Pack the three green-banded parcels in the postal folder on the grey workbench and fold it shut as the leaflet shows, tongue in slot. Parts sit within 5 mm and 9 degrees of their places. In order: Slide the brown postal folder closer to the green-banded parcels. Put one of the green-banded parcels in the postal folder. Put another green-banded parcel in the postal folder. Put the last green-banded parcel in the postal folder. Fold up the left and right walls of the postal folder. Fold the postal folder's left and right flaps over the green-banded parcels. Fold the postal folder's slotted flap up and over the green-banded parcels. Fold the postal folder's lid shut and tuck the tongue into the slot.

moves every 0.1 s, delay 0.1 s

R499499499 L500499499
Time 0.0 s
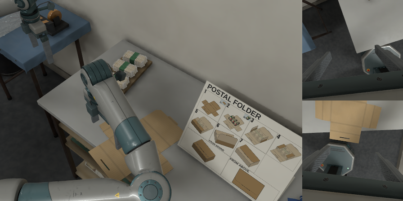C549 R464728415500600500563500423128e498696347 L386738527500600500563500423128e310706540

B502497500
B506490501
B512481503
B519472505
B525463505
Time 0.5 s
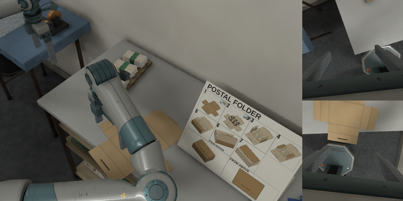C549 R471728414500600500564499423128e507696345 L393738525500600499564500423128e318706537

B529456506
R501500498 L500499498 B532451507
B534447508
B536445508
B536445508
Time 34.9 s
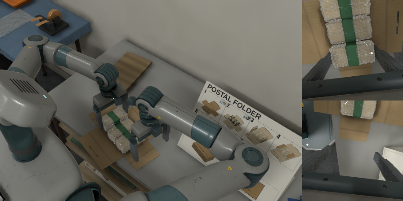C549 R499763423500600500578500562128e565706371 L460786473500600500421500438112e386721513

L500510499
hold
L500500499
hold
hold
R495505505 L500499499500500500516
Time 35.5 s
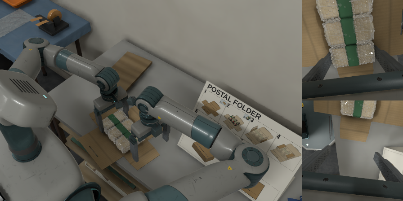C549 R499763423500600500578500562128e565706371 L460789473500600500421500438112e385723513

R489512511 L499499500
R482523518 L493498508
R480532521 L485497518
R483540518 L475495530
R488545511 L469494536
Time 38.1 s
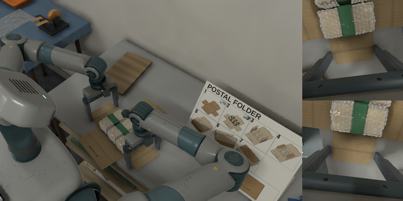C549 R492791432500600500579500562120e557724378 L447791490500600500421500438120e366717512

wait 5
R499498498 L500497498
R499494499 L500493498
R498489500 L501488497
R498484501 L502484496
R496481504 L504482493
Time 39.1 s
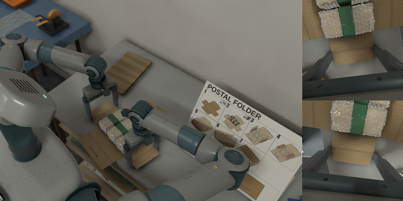C549 R492789432500600499579500562120e557722379 L447789489500600500421500438120e366716512

R494481506 L506481491
R491481510 L508481488
R490483512 L510483486
R488486514 L512486484
R488489514e489499515 L512489483
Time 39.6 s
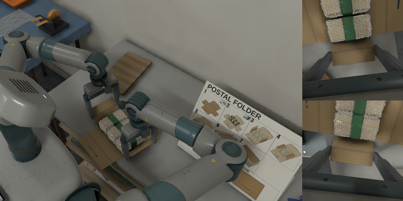C549 R488782436500600499579500562120e554718384 L450782485500600500421500438120e371715513

R489493513 L511493485
R491496510 L509496488
hold
R497499502
hold
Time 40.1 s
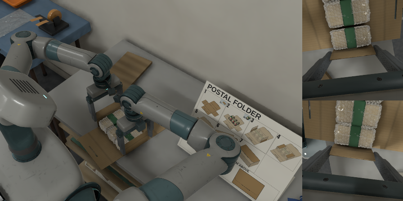C549 R485780440500600499579500561120e551718388 L454780481500600500421500438120e376715514

hold
R499499499501500500514 L500499498500500500514
hold
hold
hold
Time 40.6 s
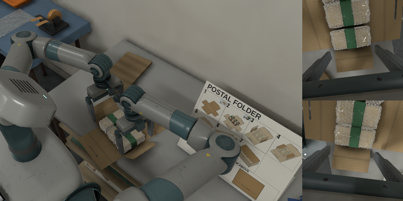C549 R485780441500600500579500561128e551718388 L454780481500600500421500438128e376715514

R501498498 L499497500
R505490493 L495489504
R508480488500502500500 L492480509500502499500
R507475485502513501500 L492476512498513499500
R502477485504526502500 L495477513496526498495
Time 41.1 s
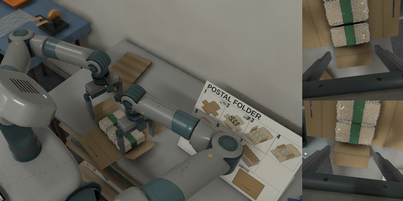C549 R487775438500600501581500558128e554715386 L452775483500600499419500442128e372712514

R497485489506539503500 L501484510494539497500
R493492493507546504500 L506491507493547496494
R491496496508550505500 L509496504493550496500
R491497497508551505500 L510497504492552496497e508498502
R491498497508552505500e497505501 L510498503492552496500
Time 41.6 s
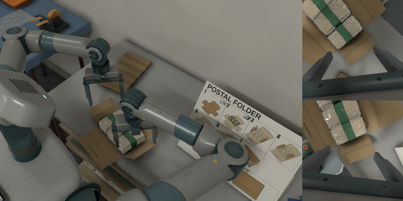C549 R484771435499599512600502497128e556718382 L454771487501599488400501503117e371710514

R491498497508552504500e495500506 L509497503492552495500
R491497497508552504500e496495508 L508498503492552495500
R491500497509550505500e496495508 L507500503492550494497
R492510498511541509500e501510495 L507510501490541491507
R493519500513529512500 L507520499488529489500
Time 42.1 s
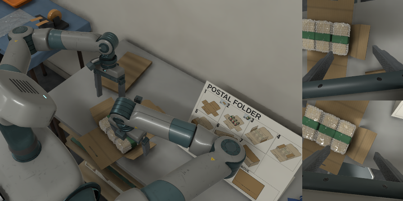C549 R481771435505597524572513431128e554718385 L457772489496597476429514569114e376711514

R492516504511516510500 L508517493490516491500
R489505510 L511505487
R484494518 L516493480
R480488523 L519488475
R478486527 L522486471
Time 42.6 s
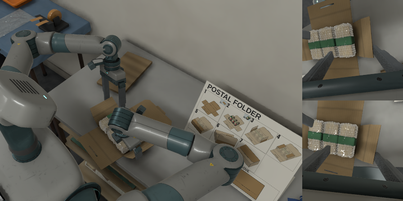C549 R476774440501595533560526424128e552724385 L463774483499595468440525576114e379715514

R478486527 L522487470
R479488525 L521489472
R480492523 L519492474
R483499519 L516498478
R486505516 L514504481
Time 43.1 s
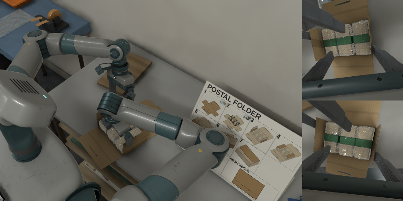C549 R467770451501595532560525424128e543720396 L471770472499595468440525576114e390715514

R489509513 L511509485
R491511510 L509512487
R493511507 L506512490
R495509505 L504509493
L502505495
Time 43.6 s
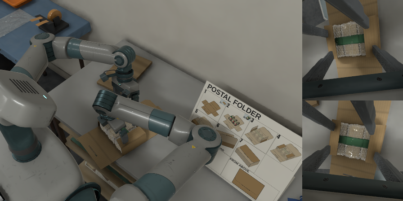C549 R464774455501595532560524424128e539722399 L474775468499595468440524576115e395718514

hold
L501502497498501499500
hold
L501500498
R499501500 L501500498
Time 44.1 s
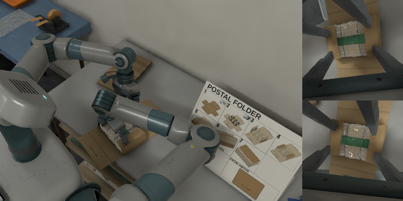C549 R463775455502595531560524424128e538722400 L475775468498595468441525577114e395719513

L501502499501500500500
R501501498 L499505500504500503500
R502501497 L499508501508500506500
L499511500511500509500
R501501497501501501500 L500512499513500510500e531496497
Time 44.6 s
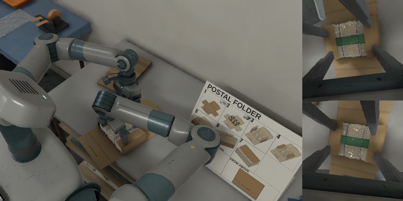C549 R464775455501595532560525424128e539723399 L474777468492597476439514578114e401718513

L500512499511500509500
R496497495 L500510499508500506500
R488490489500500501500
R474489480495500501477
R461495471487499501500e473492524
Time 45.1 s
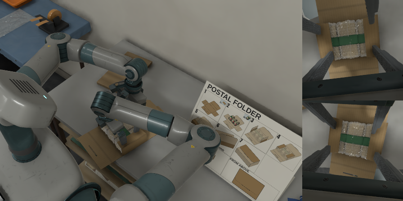C549 R460773452501595531560524423123e537722401 L475780468483598488438499579114e409716512

R451506465480498501461e463488531
R447514462477498500500e457492532
R450523463479499500496e459500526
R457532466485499500500
R467537473 L499504499499500500514
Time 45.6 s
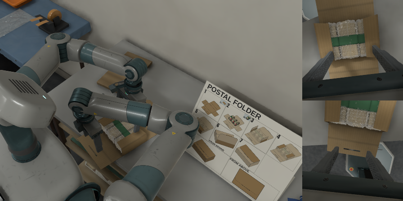C549 R440779438501600503561502421080e520720413 L475780468483598488438499579114e410717512

R478536481
R487530489499500501500
R494524494
R498516497
R500509499
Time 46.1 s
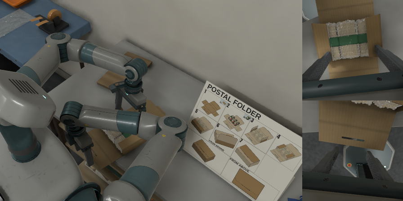C549 R434792433500600500561500421080e515728413 L475780468483598488438499579128e410717512

hold
hold
hold
R502499503500501500500
R503499506
R504499507
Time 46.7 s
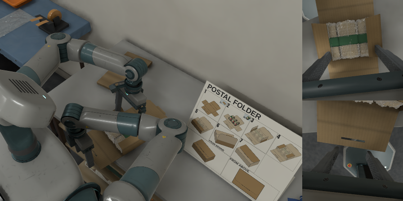C549 R434793434500600500561500421080e516729413 L475780468483598488438499579128e410717512

R504499505500501500500
R503495502
R503489502
R503483502
R504479503
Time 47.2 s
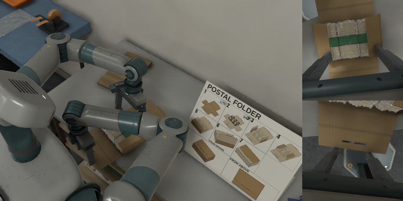C549 R435791435499600499560500420080e516727413 L475780468483598488438499579128e410717512

R506476503 L499504499
R507475505
R509474506
R512474508
R517475512
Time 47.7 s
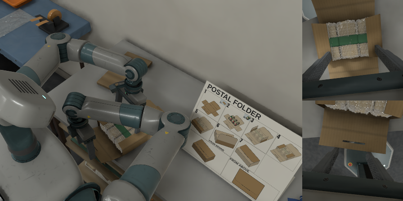C549 R437781437500600499560500420080e519720414 L475780468483598488438499579128e410717512

R523477517
R529481521
R532487524
R532492523e517495491
R530496521
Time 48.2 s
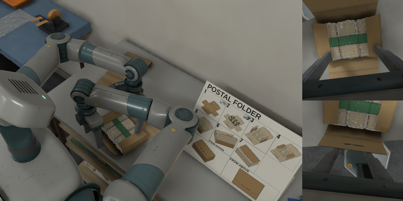C549 R447773444499600500560500420080e525714411 L475780468483598488438499579128e410717512

R526500518
R522502515
R517506512
R513510509
R510513507
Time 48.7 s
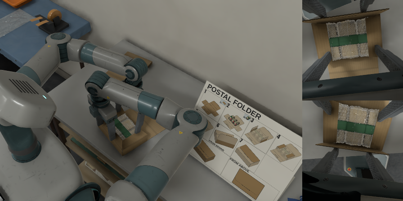C549 R456774451499600499560500420080e529714409 L475780468483598488438499579128e410717512

R508515505
R505516503
R503516501
hold
hold
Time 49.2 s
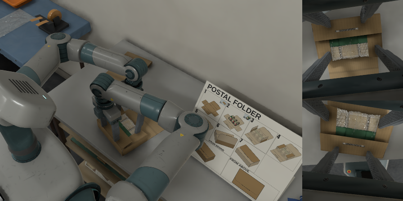C549 R459779453500600500560500420080e530717408 L475780468483598488438499579128e410717512

R500506499
hold
hold
L505493503499497499497
L512485508500491500478
L526484516503476500500
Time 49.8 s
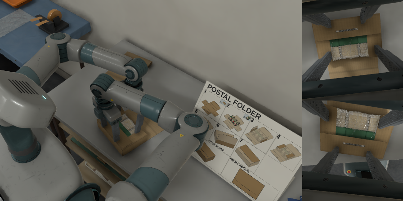C549 R459779453500600500560500420080e530717408 L475779468484598488437499578110e410716512

L537489521506461500481
L544496524508451500500
L545501526508447500482
L543507527509446501500e522499494
L540514527509445501481
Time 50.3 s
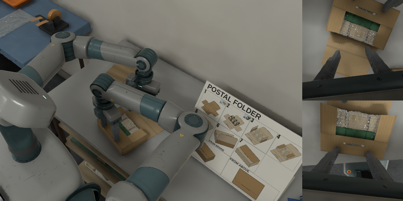C549 R459779453500600500560500420080e530717408 L491776478490599488404494528069e418714510

L537520526509445500500
L533523525509446500490
L528522522508453500500
L522518518507462500500
L514511511505477500500
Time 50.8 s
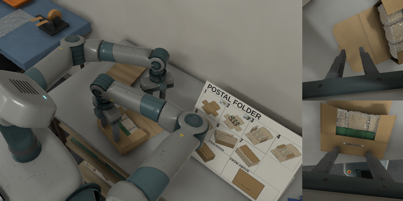C549 R459779453500600500560500420080e530717408 L506784488495600494412493453040e426718507

hold
hold
hold
L500500499
hold
L500500499500499500500
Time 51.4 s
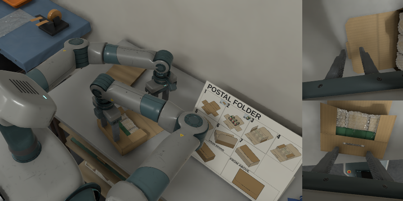C549 R459779453500600500560500420080e530717408 L508787490496600497420495440040e428719506

L500500499
L500504500
L500509500
R500506498 L500512500
L499510499
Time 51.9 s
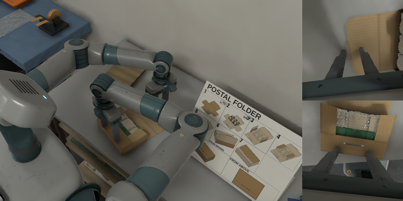C549 R459779453500600500560500420080e530717408 L508789491496600497420495440040e428720506

L496506496
L494502494
L494496494
L497491496
L500491499498501502500
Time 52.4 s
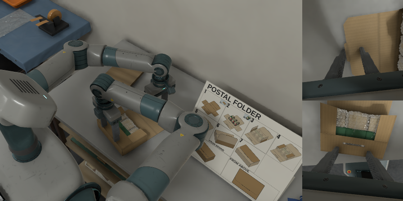C549 R459779453500600500560500420080e530717408 L507790490496600497420495440040e426721506

L504495502497500504500
L505501503497500505500
L503506501497500504500
L498505498
L494503495500500500500e497500501
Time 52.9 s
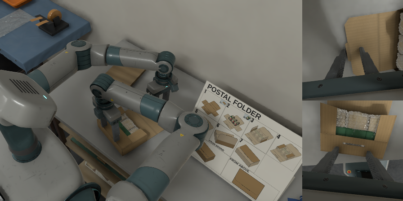C549 R459779453500600500560500420080e530717408 L508790490491599493421489440040e430721505

L494501495504500495500
L495501495508500491500
L494501495509500489500
L493500494507500490500
L492500493
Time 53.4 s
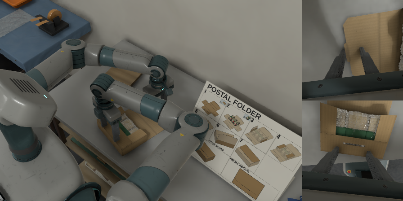C549 R459779453499600500560500420080e530716408 L507790490504600503420505440041e422721508

L492501492
L492502492498501503500
L492503492497501505500
L494502493496500505500
L496503495496500505500
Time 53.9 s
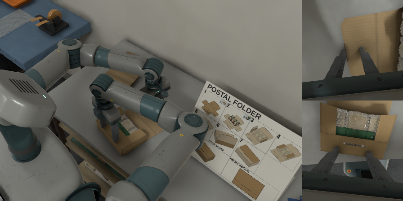C549 R458779453499600500560500420080e530717408 L505790488504600503420505440041e420721508

L498502497497500504500
L499501498
L500494499
L501487500500503501504
L503487502500516501500
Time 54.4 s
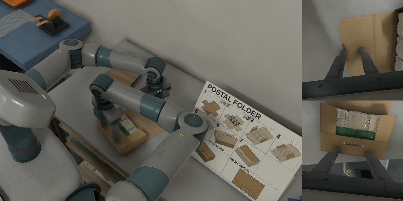C549 R458779453499600499560500420080e530717408 L504789488500600500420500440044e422720508

L506490504500531500500
L509495506500545500500
L511497507500553500509
L512497508500556500500e513490498
L512498508500557500515e513489498
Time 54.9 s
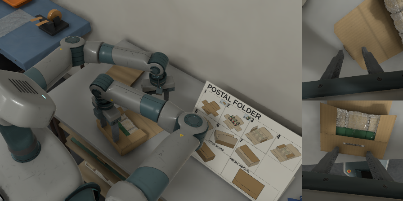C549 R458779453499600500560500420080e530717408 L508786490500600500400500498053e425717507

L512500508500558500500
L512501508501557500512
L510502507501554500500
L509501506500547500500
L506500504500531500500
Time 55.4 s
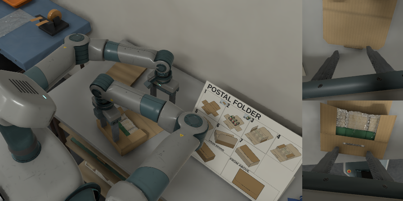C549 R458779453499600500560500420080e530717408 L513787494500600500429500571080e429714506

L503500502500516500500
hold
hold
hold
hold
L499504498
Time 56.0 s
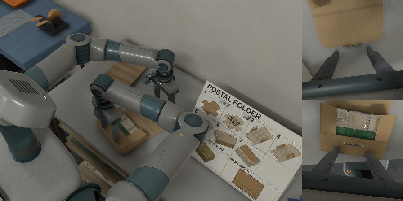C549 R458779453499600500560500420080e530717408 L513787494500600500440500580080e430714506

L498509498
L498511498
L498510498
L496506496
L494502494
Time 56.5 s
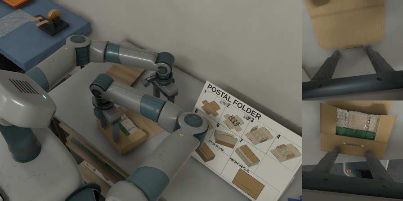C549 R458779453499600500560500420080e530717408 L512791494500600500440500580080e429716506

L495495495
L496491496500500500500
L499492498
L502497500
L504503501
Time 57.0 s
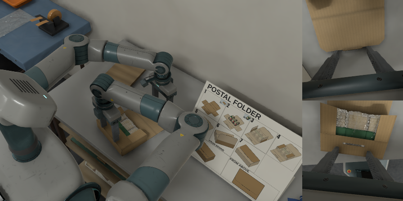C549 R458779453500600500560500420080e530717408 L512789493500600500440500580080e428715507

L503507501
L500507499
L497504497
L495501496
L495499496
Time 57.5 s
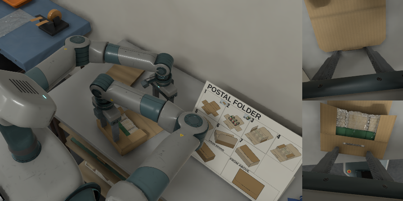C549 R458779453499600500560500420080e530717408 L512791493501600500440500580080e428716506

L495496495498500503500
L495492495496500506500e511493497
L494486495493500510500
L494481494490500513500
L493476493489501515500
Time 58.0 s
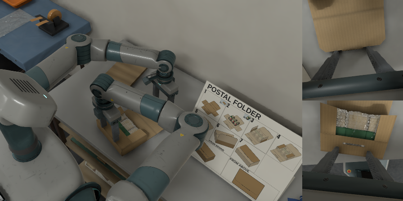C549 R458779453499600500560500420080e530717408 L512787493493600495439500580080e432713505

L492473492488501515500
L490471491489501515500
L488471490490500513500
L487472489493500510500
L486473488496500506500e503484501
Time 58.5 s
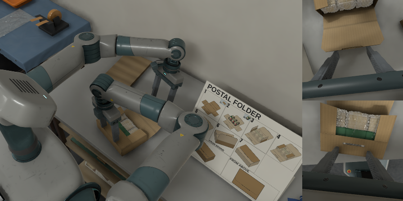C549 R458779453499600500560500420080e530717408 L508775490474595480439500580080e440708502

L484476487e494479506
L482480486501501500500e484479510
L478488483503500496500e474487514
L475495480506500492500
L470503477508500489500
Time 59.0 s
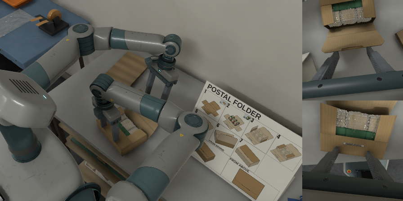C549 R458779453499600500560500420080e530717408 L500768484476596483440499580080e432701507

L466507473509500487500
L463509471508500488500
L463507471507500490500
L465506472502500497500
L472498478498500503500
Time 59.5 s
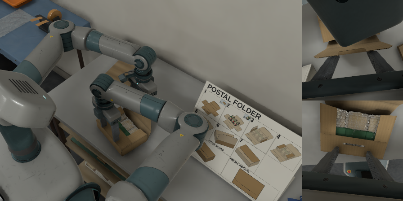C549 R458779453500600500560500420080e530717408 L485771473492600494440500580080e414703513

L477493481492500510500e501496500
L478494481489500515500e506499499
L479498482487500517500
L479502483487501517500
L482506486489501513500
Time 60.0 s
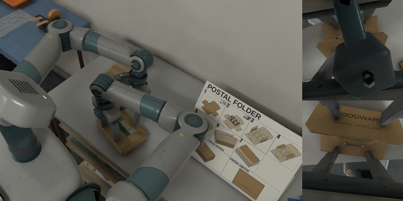C549 R458779453500600500560500420080e530717408 L476770466474595481440500580080e415703512

L485509488493500509500
L489509490496500505500
L491509492
L493507494
L494506495
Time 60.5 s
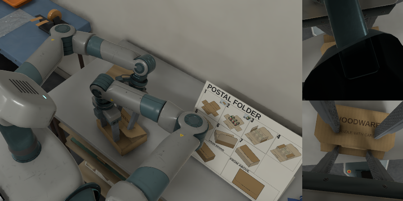C549 R459779453500600500560500420080e530717408 L471773462466591475440500580080e415707512

L496504496
hold
hold
hold
L500501499
